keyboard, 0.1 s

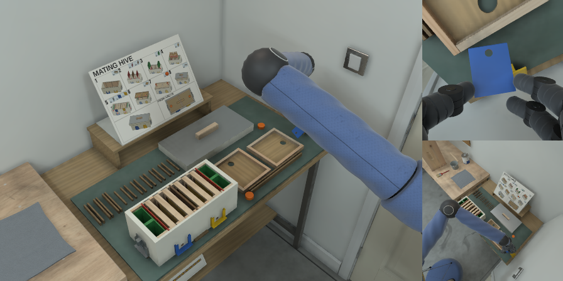R 375 1085 1318, 28 94 18, -20 -12 97, 41, tips 0 -33 177, 15 34 179, -15 28 178. Base. Camera 1189, -1 66 75, 100 1 0

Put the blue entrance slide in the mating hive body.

> a12 r4 s13 e4 l2 x14 thumb 0 -1 0 B 0 0 -0.1
